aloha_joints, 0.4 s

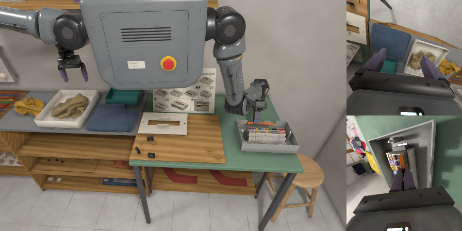R joints -2 13 36 75 -7 -105 65, 236 -543 103, -46 6 -89, 88 -9 -46, 8. L joints -12 102 -5 128 -69 -1 128, 310 435 378, 0 0 -100, 0 100 0, 94. Torso joints 742. Base. Camera -668 -65 926, 77 0 -64, -2 -100 -3
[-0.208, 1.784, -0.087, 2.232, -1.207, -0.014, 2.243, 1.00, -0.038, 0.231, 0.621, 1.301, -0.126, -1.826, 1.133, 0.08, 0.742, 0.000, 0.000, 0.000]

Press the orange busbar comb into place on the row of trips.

[-0.210, 1.784, -0.086, 2.231, -1.207, -0.014, 2.243, 1.00, -0.022, 0.248, 0.596, 1.216, -0.117, -1.756, 1.140, 0.00, 0.742, 0.000, 0.000, 0.000]
